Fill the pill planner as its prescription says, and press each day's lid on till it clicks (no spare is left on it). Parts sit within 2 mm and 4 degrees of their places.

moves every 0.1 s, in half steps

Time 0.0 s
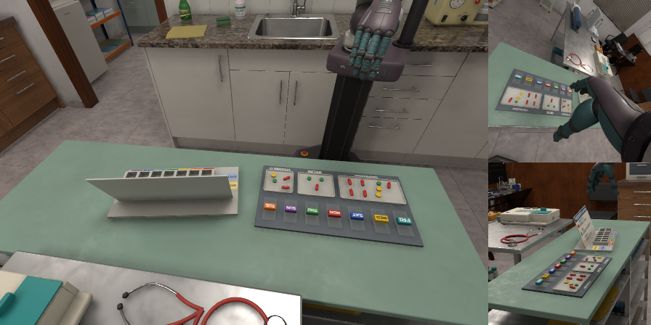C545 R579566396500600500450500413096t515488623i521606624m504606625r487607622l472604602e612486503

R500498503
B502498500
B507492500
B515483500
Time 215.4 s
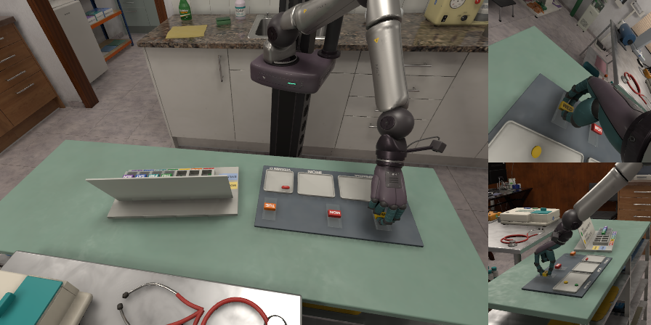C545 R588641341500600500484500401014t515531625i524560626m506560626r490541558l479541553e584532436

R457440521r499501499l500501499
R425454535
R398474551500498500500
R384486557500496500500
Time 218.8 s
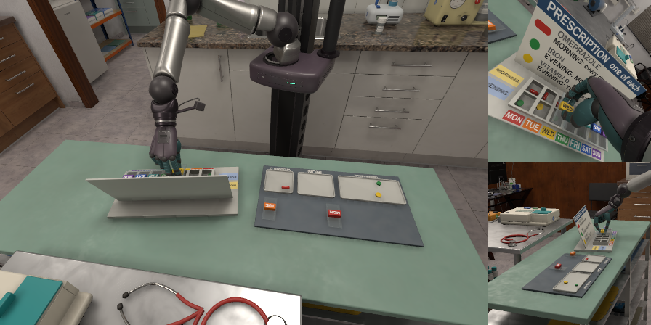C545 R446635381501600500497500400014t515531625i524560626m506560626r490542557l478541552e454543487

R503510500499498501500
R503522500500498503500
R503528500
R501526501
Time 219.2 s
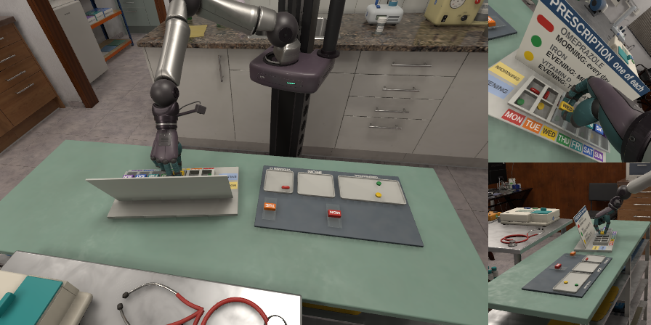C545 R446637381500600500498500400014t515531625i524560626m506560626r490542557l478541552e453544486

R501520501
R501518501
R501518501
R501524501
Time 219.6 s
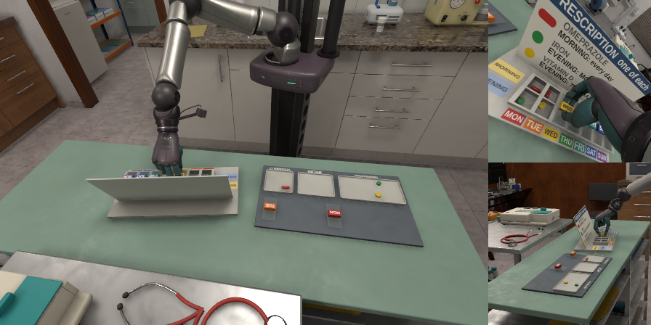C545 R446640381499600499498499400014t515530625i524559626m506559626r490542557l478541552e453545485

R500530503
R500532503
R500534503
R500532503
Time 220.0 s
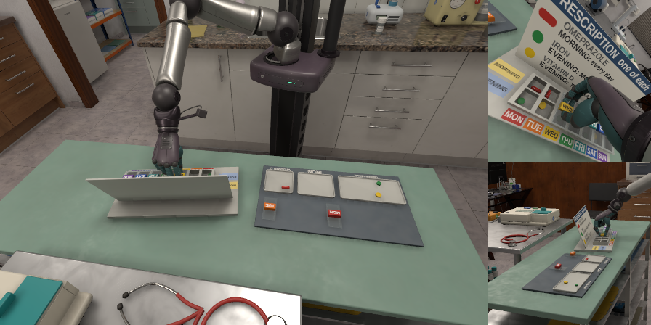C545 R446640381499600500498500400014t515529624i524558626m506559625r490542557l478541552e453546485

R500524503
R502514504e496512507
R502504504e496508510
R502496504e498504509
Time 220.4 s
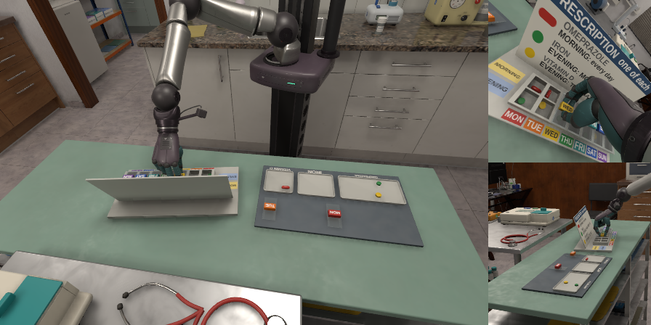C545 R446640381500600500498500400014t515530624i524559626m506559626r490542557l478541552e453547485

R500492503e500496506
R500490503e501494501
Re500498500
Ri499495498m500496498r500501500
R501492501
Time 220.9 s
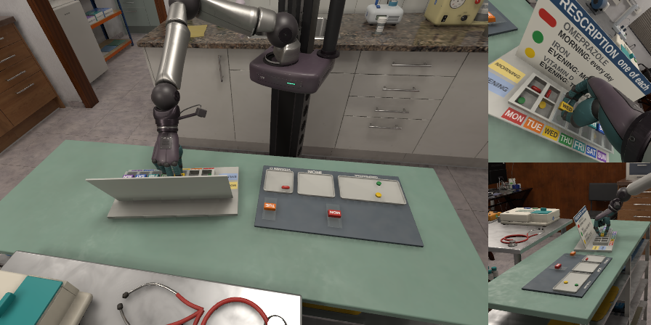C545 R446640381500600500498500400014t515530625i524559626m506560626r490542557l478541552e453546486

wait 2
Rt500504499i500497499m500497499
R501494501t500499500i500500501m500499500
Rt500498500i500502500m500502500
R501494501t500496500i500504500m500504500
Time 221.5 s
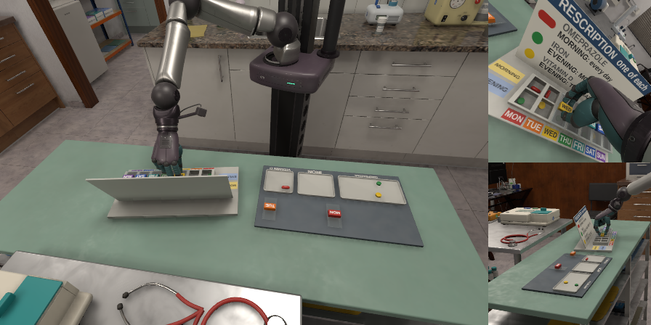C545 R446639381499600500498500400017t515529625i524560626m507560626r490542557l478541552e453546486

R501482501t500494500i500509499m500509499r500500502l500500502
R504468501t500497500i500507500m500507500r500498504l500499504
R521454503r500499504
R544450505i500501500m500501500r500501504l501498504
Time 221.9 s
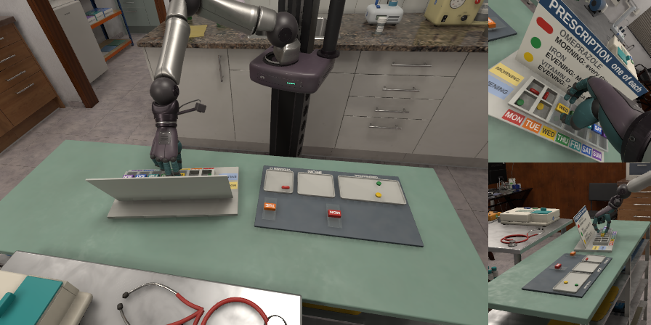C545 R446636381499600500498500400029t515524625i524568626m507568626r490541560l478541555e454543487

R577460504500502500500t500501500r500501503
R602476506500504500500r500500502l501499503
R621492506500506500500r500500502
R627498509500508500500r500499501
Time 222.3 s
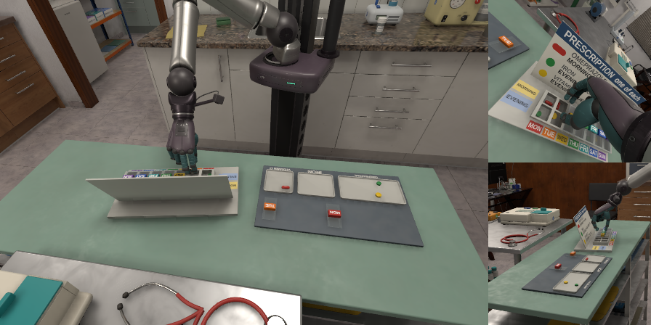C545 R459630382499600500497500400028t515525625i524568626m507568626r490542564l479539558e462528482

R624500506501508499500r500499501
R618498503501508499500r500499501
R612498495501508499500
R607496486500508500500r500499501e661436398
